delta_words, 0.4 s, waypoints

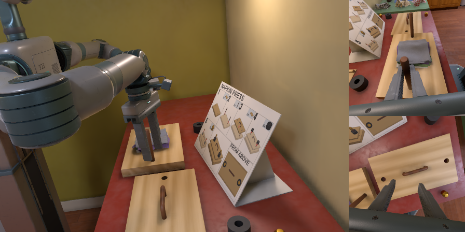R -116 377 709, 5 100 -2, -39 0 -92, 59. L -167 420 1215, 14 59 -79, -98 -1 -19, 16. Base. Camera 565, -5 36 93, 99 14 0

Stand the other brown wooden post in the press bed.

R right 0 L down 10 tipaway 0 close 16 B500500500
